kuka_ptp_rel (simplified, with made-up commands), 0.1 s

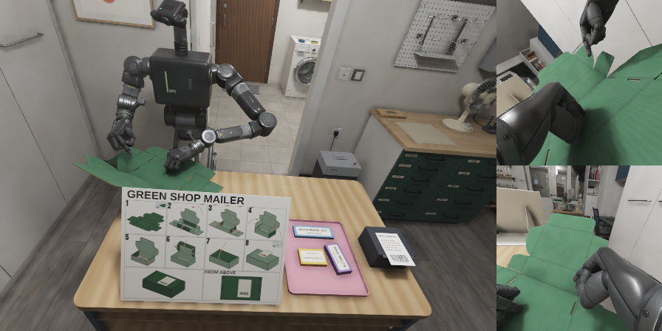R joints 26 16 -19 130 4 -85 60, 503 -126 960, 44 43 -79, 87 -41 26, 0, tips 21 44 80, 17 47 124, 6 44 74, -10 40 66, -22 39 59. L joints 56 43 -76 111 11 -25 52, 501 17 871, 41 -41 -82, -57 59 -58, 0, tips 21 -44 81, 17 -48 124, 6 -44 74, -10 -40 67, -22 -38 59. Torso joints 263. Base. Camera 1321 270 1564, -79 8 -61, 2 99 10

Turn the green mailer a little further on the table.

R: SET_index({index_x 0.4, index_y 1.5, index_z 1.4})
